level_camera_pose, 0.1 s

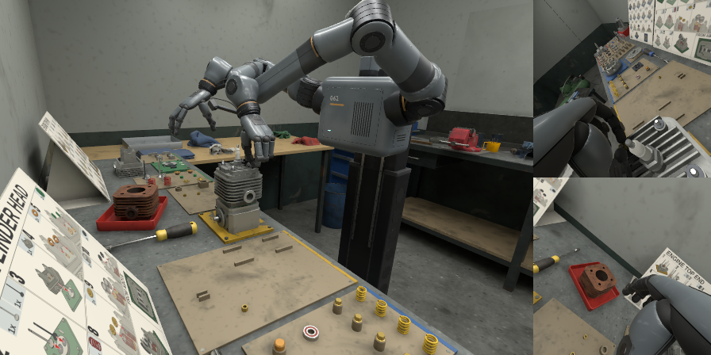R -237 147 990, 2 100 1, -83 2 -56, 96, tips 17 -21 118, 30 113 120, 6 114 121, -19 114 117. L -26 202 753, 0 100 0, -57 0 83, 0, tips 17 -35 106, 25 -57 109, 6 -43 72, -13 -40 64. Base. Camera 379, 1 29 96, 100 -4 0
R441537497502600501417502444096t500500500i500500500m500500500r500500500 L494550438500600500443500583000t500500500i500500500m500500500r500500500 B500500500

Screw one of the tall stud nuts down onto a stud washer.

R441537498 L494551438500600500450500586000t501496499i500505497m500500497r500500497
